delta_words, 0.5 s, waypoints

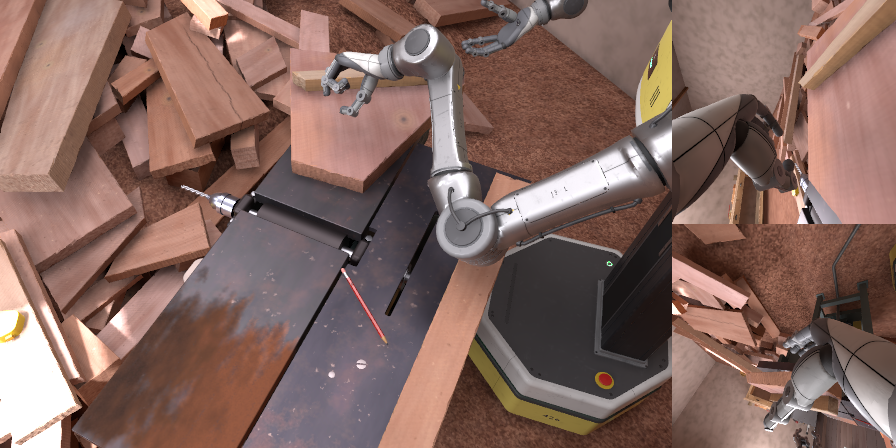R 365 832 1292, -98 -21 -4, -21 97 -12, 104, tips 9 -10 133, 25 113 135, 7 113 135, -11 113 131. L -4 757 891, -55 80 -26, 59 15 -79, 25, tips 15 -23 123, 17 -82 124, 7 -47 80, -11 -44 71. Camera 1678, 0 79 61, 100 0 0

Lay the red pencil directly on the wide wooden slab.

R right 0 tipaway 0t500500500i500500500m500500500r500500500 L left 26 down 12 near 151 tipaway 13 ccw 25 tipright 3 close 12t502493500i502513500m500500500r500500500
